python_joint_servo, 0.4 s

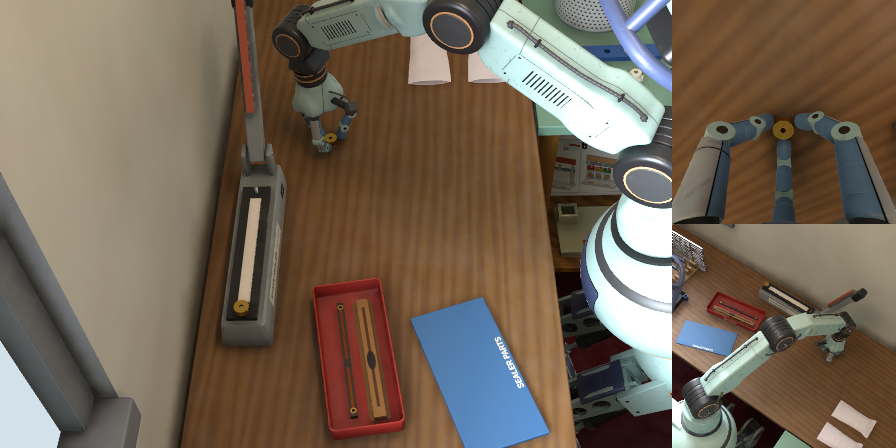R joints 24 43 69 3 65 -48, 513 -241 18, -13 3 -99, 92 38 -11, 29, tips 0 -22 147, 20 11 146, -19 11 147. Torso joints 165. Base. Camera 287 1017 1317, 12 -62 -77, -99 -9 -8
arm.servo_j([0.415, 0.758, 1.208, 0.060, 1.133, -0.833])
arm.gripper.move(0.029)
arm.move_thumb(0.000, -0.022, 0.147)
arm.move_index(0.020, 0.011, 0.146)
arm.move_middle(-0.019, 0.011, 0.147)
torso.move(0.165)
base.move(0.000, 0.000, 0.000)

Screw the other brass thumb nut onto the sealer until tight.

arm.servo_j([0.416, 0.746, 1.213, 0.059, 1.141, -0.841])
arm.gripper.move(0.006)
arm.move_thumb(0.000, -0.020, 0.146)
arm.move_index(0.014, 0.008, 0.146)
arm.move_middle(-0.012, 0.007, 0.147)
